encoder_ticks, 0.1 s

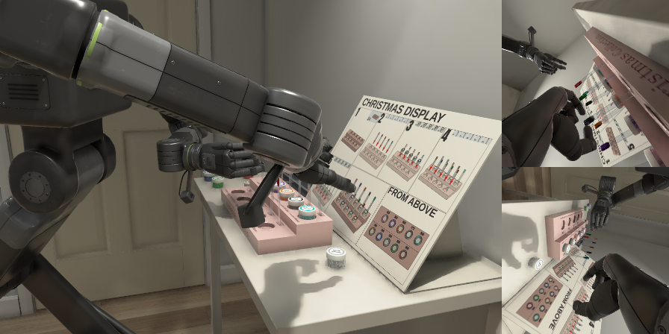R joints 98 59 -120 86 -5 46 7, 533 -217 177, 71 50 -50, -58 81 0, 25, tips 15 19 125, 15 75 126, 6 43 74, -10 40 66, -21 39 59. L joints 25 34 -82 122 -65 -67 0, 398 60 128, 93 35 3, -35 93 -3, 12, tips 18 -28 106, 18 -66 108, 6 -43 73, -10 -40 64, -22 -40 57. Torso joints 303. Base. Camera 488 -840 367, -13 96 -26, 99 13 0
3164,2718,683,3029,1990,2575,2130,25,15,19,125,15,75,126,6,43,74,-10,40,66,-21,39,59,2334,2434,1116,3441,1313,1286,2045,12,18,-28,106,18,-66,108,6,-43,73,-10,-40,64,-22,-40,57,303,0,0,2048

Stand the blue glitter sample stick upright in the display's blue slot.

3164,2718,683,3029,1990,2575,2130,26,15,19,125,15,75,126,6,44,75,-10,40,66,-21,39,59,2326,2422,1116,3473,1337,1267,2005,8,17,-30,106,18,-64,107,6,-43,73,-10,-40,65,-21,-39,59,303,0,0,2048
